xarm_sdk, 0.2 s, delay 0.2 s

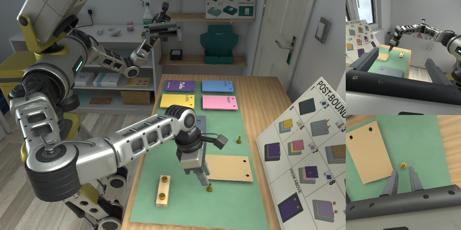R 500 -329 64, 33 -8 -94, -23 -97 0, 26. L 403 150 300, 0 -100 -7, -100 1 -8, 110. Base. Camera 394 -793 615, 3 81 -58, 100 -5 -2
right.set_servo_cartesian([500.4, -328.9, 63.7, 179.9, -20.1, -13.4])
right.set_gripper_position(200)
left.set_servo_cartesian([403.3, 150.2, 300.0, -131.8, -84.0, -138.6])
left.set_gripper_position(850)
base.move(0.0, 0.0, 0.0)

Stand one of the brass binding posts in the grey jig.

right.set_servo_cartesian([511.1, -332.3, 34.4, 179.7, -19.7, -13.3])
left.set_servo_cartesian([403.5, 150.2, 299.8, -131.9, -84.0, -138.5])
base.move(-0.1, 0.0, 0.0)
